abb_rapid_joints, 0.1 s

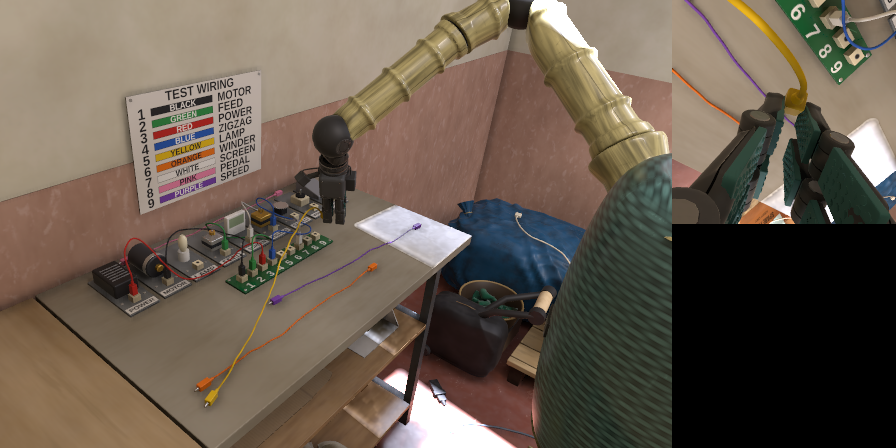R joints 134 30 33 112 -75 -65 39, 706 -250 171, 7 -30 -95, 33 -89 31, 12. Torso joints 680. Base. Camera 239 750 773, 36 -79 -50, -89 -46 7
MoveAbsJ [134.2,30.5,33.0,111.7,-74.8,-65.4,39.4], vmax, fine, tool0;
g_MoveTo 11.9;
Set_torso [679.7];
Set_base [0.0,0.0,0.0];

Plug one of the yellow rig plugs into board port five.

MoveAbsJ [134.4,31.7,33.3,111.8,-78.2,-61.1,47.2], vmax, fine, tool0;
g_MoveTo 0.0;
Set_base [-0.2,0.0,0.0];
